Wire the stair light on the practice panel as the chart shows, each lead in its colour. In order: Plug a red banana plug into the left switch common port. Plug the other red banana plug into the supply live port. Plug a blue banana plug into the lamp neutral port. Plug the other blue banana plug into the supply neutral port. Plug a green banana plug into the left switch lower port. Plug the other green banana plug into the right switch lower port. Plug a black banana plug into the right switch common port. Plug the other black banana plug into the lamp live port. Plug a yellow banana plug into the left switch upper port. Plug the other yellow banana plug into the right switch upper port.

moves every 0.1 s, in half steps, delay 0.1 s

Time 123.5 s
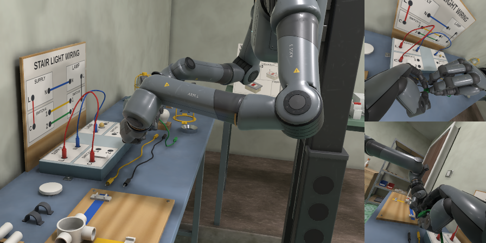C518 R481587528492578437454442433021t517528623i525566624m506565624r487540566e562564631 L481594522548541578584454472000t517466608i525445609m506456565r487458558e563552447

Ri500496500m500495500
Rt500503500i500496500m500495500
Rt500503500i500496500m500495500
Rt500503500i500496500m500495500
Rt500503500i500496500m500495500
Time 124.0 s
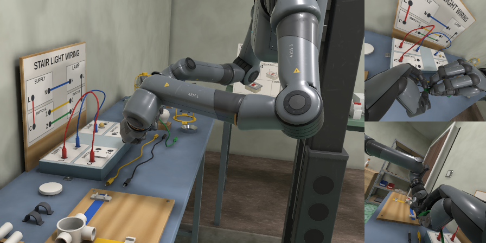C518 R481587527492578437454442433011t517532623i525560624m506558625r487540566e563564631 L481594522548541578584454472000t517466608i525445609m506456565r487458558e563552447

Rt500503500i500496500m500501499
Rt500503500i500495500m500502499
Rt501500500i500499500m500498499
Rt501506498i500497498m500493498r500500499
Rt502514496i499493497m500490497r500500497 Lt501498499i500502498
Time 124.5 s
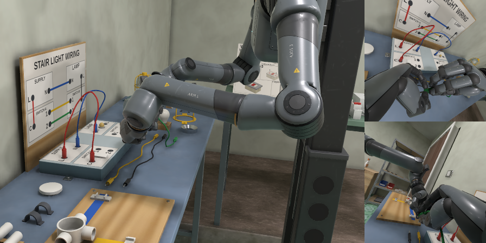C518 R481587527492578437454442433006t517534623i524556625m506556624r487540566e563564631 L481594522548541578584454472000t517466608i525445609m506456565r487458558e563552447

Rt501515495 Lt500499500i500501500
Rt501511496i500495498m500494497r500500497 Lt500501500i500499500
Ri500494498m500493497r500500497 Lt500502500i500498500
Rr500500497 Lt500503500i500497500
Rt501511497r500500497 Lt500503500i500497500
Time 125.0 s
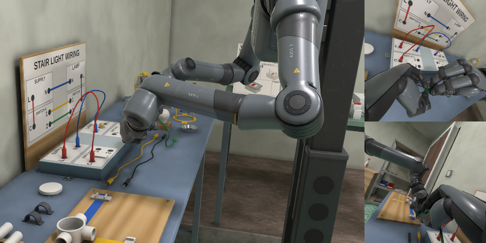C518 R481587527492578437454442433002t517536623i524555624m506553624r487540562e563564631 L481593522548541578584454472001t517467608i525444609m506456565r487458558e563552447

Lt500507500i501491500m500501504r500501503
Rr500501497 Lt501504500m500500506r500501505
Li500495500m500500506r500501506
Lm500500505r500501505
Rr500501499 L499500498
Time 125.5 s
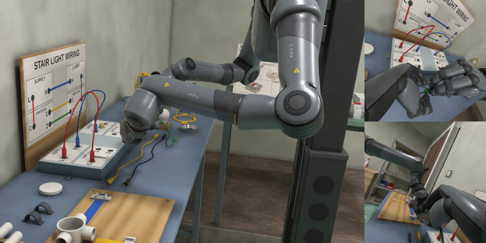C518 R481587527492578437454442433002t518536623i524555624m506553624r487541558e563564631 L481594522548541578584454472011t517473608i526434609m506456571r487459563e563552447

L498502496m500500502r500500502
L496504493
L494508485m500500501
R496500502 L493508470
R493502504504500500500 L494506455t500500499
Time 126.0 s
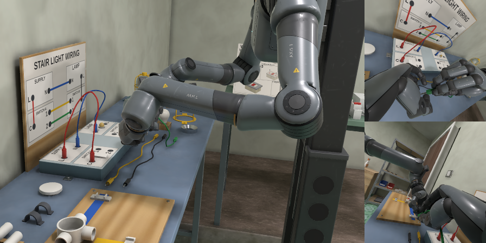C518 R481587527492578437454442433002t518536623i524555624m506553624r487542557e563564631 L480595520548540578584454472011t518473608i526434609m506456574r487460566e563552446

R484502508511502499500 L496498437
R471502513519506497500 L500488419
R456504519527508495500 L501482409
R448504521531508495500 L502480406
R445504525533510494500e457498475 L500484423
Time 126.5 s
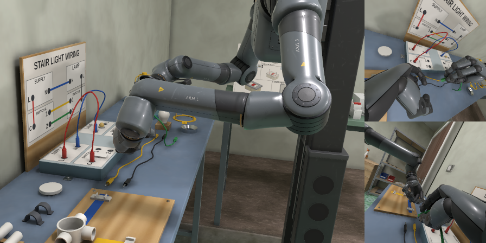C518 R475588531492585449450452428002t518536623i524555624m506553624r487542557e558564629 L480593502547541578585454472011t518473607i526434609m506456575r487460567e565548442

R443506526535510493500e453494475 L499488448
R445506525535510493500t501513496i499493498m500493497r500501500 L501492472
R445504525534510495500t501511496i499494498 L501498488
R449508523533508494500t501513495i499493497m500492496
R452514521531508495500t500512497m500493497
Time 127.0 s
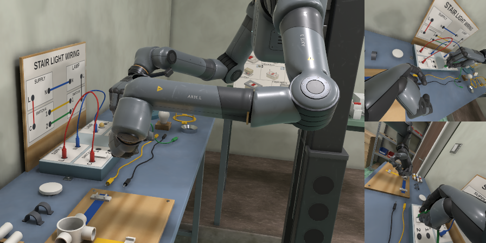C518 R460590539495597478441479422001t518536623i524555625m506553625r486543557e544561623 L480590489548541578584454472011t518473607i526434609m506456575r487460567e566544439

R463526515523506497500
R478540510512504498500
R489546506507502501500 L501498502
R499546503
R503538501500500500500
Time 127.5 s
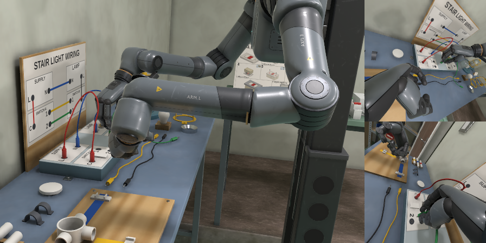C518 R451598543498600497437496423001t517536624i524555624m506553625r486543557e536558619 L479590489548541578584454472011t518473607i526434609m506456575r487460567e565544439

R500522500
R499508498
hold
hold
hold
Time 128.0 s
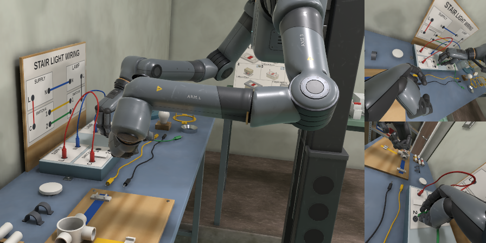C518 R451604543498600497437496423001t517536624i524555624m506553625r486543557e537559618 L479590489548541578584454472011t518473607i526434609m506456575r487460567e565544439

hold
R500500500502500499500
R499504498510500497500
R498506496516500496500
R500510496514500497500
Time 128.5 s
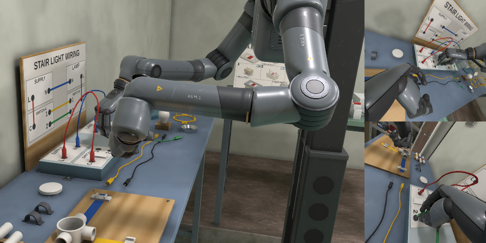C518 R451605543499600501437500423001t517536624i524555624m506553625r486543557e536558618 L480590489548541578584454472011t518473607i526434609m506456575r487460567e565544439

R499514498
R500514500503500501500
R501512502
R503508501
Rt501514495i499492498m500492496
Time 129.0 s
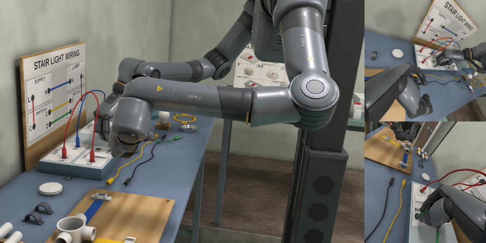C518 R451607543500600507437505423001t517536624i524555624m506553625r486543557e534558615 L480590489548541578584454472011t518473607i526434609m506456575r487460567e565544439

R500504500t501516494m500491495
Rt501517494i499490497m500490495
Rt501518493i499490496
Rt502522491i499488495m500488494
R501506502t503529487i499485493m500484492
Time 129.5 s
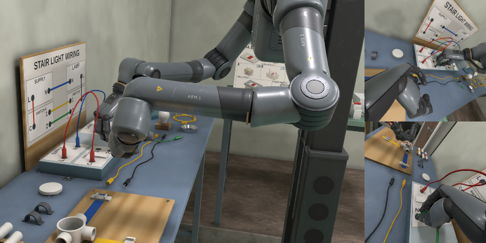C518 R451607542500600506437505423000t517536623i524554625m506552625r486543557e534558615 L480590489548541578584454472011t518473607i526434609m506456575r487460567e565544439

R501508502t503530486i499484493m500484491
R501510502501500497500
R502514504
R503520505
R506522506501500497500
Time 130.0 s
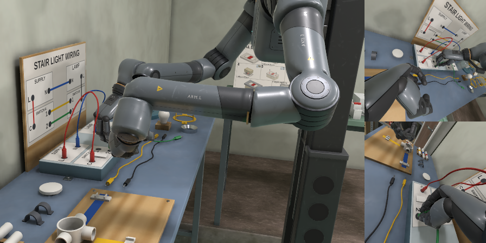C518 R451609542500600507437505423000t518537623i524554625m506552625r486543557e534558615 L480590489548541578584454472011t518473607i526434609m506456575r487460567e565544439

R508522507
R508528507503500496500e499498507
R508530507e498496508
R509532509
R509528509502500495500
